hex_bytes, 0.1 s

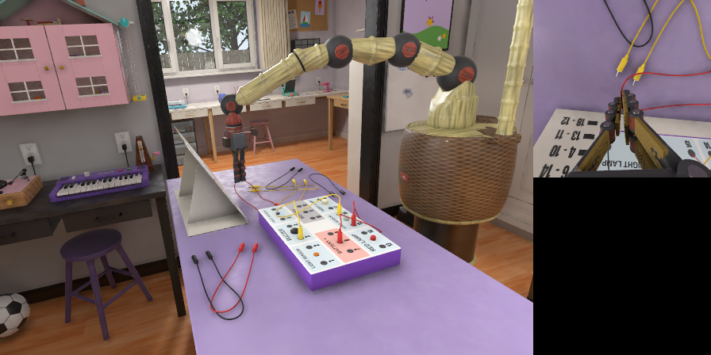R -135 427 1211, 0 100 0, 48 0 -87, 2. Base. Camera 490, -2 34 94, 100 6 0

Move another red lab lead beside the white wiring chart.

8047D7888800800800FF1800800800
